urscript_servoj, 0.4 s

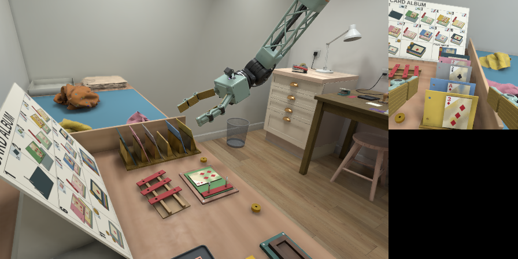R joints 76 62 84 87 62 37, 554 -866 935, 91 0 -42, -1 -100 0, 143. Torso joints 158. Base. Camera 927 -168 1218, -45 -80 -40, -88 48 3
servoj([1.3240, 1.0905, 1.4725, 1.5240, 1.0751, 0.6493])
rq_move(48)
set_torso([0.158])
set_base([0.000, 0.000, 0.0000])

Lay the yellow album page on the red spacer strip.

servoj([1.3106, 1.1174, 1.4567, 1.5408, 1.0670, 0.6373])
